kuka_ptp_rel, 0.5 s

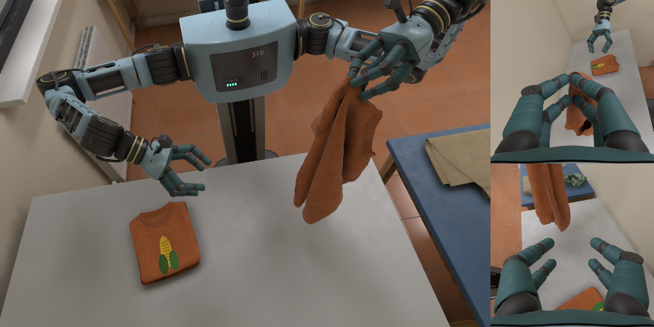R joints 123 83 -105 118 132 -58 50, 450 -190 1170, 30 75 -60, 94 -35 2, 50, tips 19 -33 131, 19 33 131, -19 34 131, -19 -34 131. L joints 88 43 -28 92 110 -90 52, 471 136 1380, 30 -83 -47, -91 -10 -41, 0, tips 19 4 132, 19 -11 132, -19 -8 132, -19 7 132. Torso joints 714. Base. Camera 810 -125 1753, -53 7 -84, 23 97 -6

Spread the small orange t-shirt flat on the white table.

R: GRIP(50.7)
L: PTP_REL {A1 3.32, A2 -2.60, A3 -1.46, A4 -1.08, A5 -3.69, A6 -4.19, A7 -16.90}
